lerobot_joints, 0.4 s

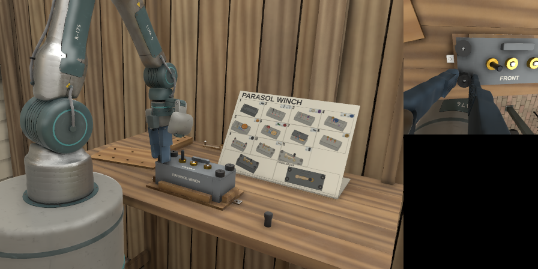R joints -3 9 141 -10 31 -164, 356 -4 96, 0 -9 -100, -7 -99 9, 26. Torso joints 169. Base. Camera -322 -802 465, 70 66 -27, 70 -72 4
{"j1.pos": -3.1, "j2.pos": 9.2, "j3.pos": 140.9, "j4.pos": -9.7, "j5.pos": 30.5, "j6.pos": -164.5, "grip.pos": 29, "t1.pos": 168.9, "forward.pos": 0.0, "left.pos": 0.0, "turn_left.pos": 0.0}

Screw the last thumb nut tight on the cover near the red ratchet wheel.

{"j1.pos": -3.2, "j2.pos": 9.6, "j3.pos": 140.3, "j4.pos": -8.7, "j5.pos": 32.1, "j6.pos": -149.6, "grip.pos": 23, "t1.pos": 168.9, "forward.pos": 0.1, "left.pos": 0.0, "turn_left.pos": 0.0}
